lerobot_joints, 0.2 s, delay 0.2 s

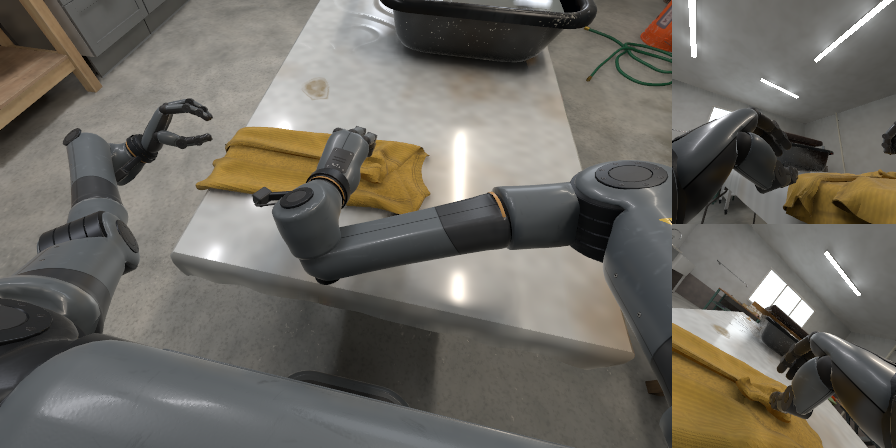R joints 73 23 -95 110 1 -110 115, 524 78 800, 61 -11 -79, 77 -15 62, 29, tips 17 24 123, 26 70 125, 6 69 124, -15 70 121. L joints 32 34 44 36 110 -98 -60, 594 414 761, 30 -93 -20, -57 -1 -82, 26, tips 17 -25 124, 25 -68 125, 6 -68 125, -14 -68 121. Torso joints 471. Base. Head 12 57. Camera 119 15 1212, 53 11 -84, 21 -98 0
{"right_j1.pos": 73.3, "right_j2.pos": 22.8, "right_j3.pos": -95.2, "right_j4.pos": 110.3, "right_j5.pos": 0.6, "right_j6.pos": -109.7, "right_j7.pos": 115.1, "right_grip.pos": 30, "right_thumb_x.pos": 17.1, "right_thumb_y.pos": 23.8, "right_thumb_z.pos": 123.3, "right_index_x.pos": 25.6, "right_index_y.pos": 69.5, "right_index_z.pos": 124.5, "right_middle_x.pos": 5.6, "right_middle_y.pos": 69.5, "right_middle_z.pos": 124.2, "right_ring_x.pos": -14.6, "right_ring_y.pos": 69.9, "right_ring_z.pos": 121.3, "left_j1.pos": 31.9, "left_j2.pos": 33.7, "left_j3.pos": 44.2, "left_j4.pos": 36.5, "left_j5.pos": 109.7, "left_j6.pos": -98.3, "left_j7.pos": -60.2, "left_grip.pos": 27, "left_thumb_x.pos": 17.2, "left_thumb_y.pos": -25.5, "left_thumb_z.pos": 123.6, "left_index_x.pos": 25.5, "left_index_y.pos": -68.4, "left_index_z.pos": 124.6, "left_middle_x.pos": 5.6, "left_middle_y.pos": -68.2, "left_middle_z.pos": 125.0, "left_ring_x.pos": -14.5, "left_ring_y.pos": -68.1, "left_ring_z.pos": 121.4, "t1.pos": 470.5, "forward.pos": 0.0, "left.pos": 0.0, "turn_left.pos": 0.0, "pan.pos": 12.1, "tilt.pos": 57.0}

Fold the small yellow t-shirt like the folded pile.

{"right_j1.pos": 75.3, "right_j2.pos": 31.6, "right_j3.pos": -92.1, "right_j4.pos": 121.6, "right_j5.pos": 2.8, "right_j6.pos": -105.2, "right_j7.pos": 110.7, "right_grip.pos": 31, "right_thumb_x.pos": 17.0, "right_thumb_y.pos": 23.0, "right_thumb_z.pos": 123.0, "right_index_x.pos": 25.5, "right_index_y.pos": 69.5, "right_index_z.pos": 124.5, "right_middle_x.pos": 5.6, "right_middle_y.pos": 69.8, "right_middle_z.pos": 124.2, "right_ring_x.pos": -14.7, "right_ring_y.pos": 69.3, "right_ring_z.pos": 121.3, "left_j1.pos": 29.7, "left_j2.pos": 36.7, "left_j3.pos": 43.7, "left_j4.pos": 43.0, "left_j5.pos": 108.8, "left_j6.pos": -100.7, "left_j7.pos": -61.7, "left_grip.pos": 27, "left_thumb_x.pos": 17.0, "left_thumb_y.pos": -25.3, "left_thumb_z.pos": 123.7, "left_index_x.pos": 25.4, "left_index_y.pos": -68.2, "left_index_z.pos": 124.5, "left_middle_x.pos": 5.6, "left_middle_y.pos": -68.9, "left_middle_z.pos": 124.8, "left_ring_x.pos": -14.3, "left_ring_y.pos": -68.2, "left_ring_z.pos": 121.3, "t1.pos": 470.8, "forward.pos": 0.0, "left.pos": 0.0, "turn_left.pos": 0.0, "pan.pos": 12.1, "tilt.pos": 57.0}
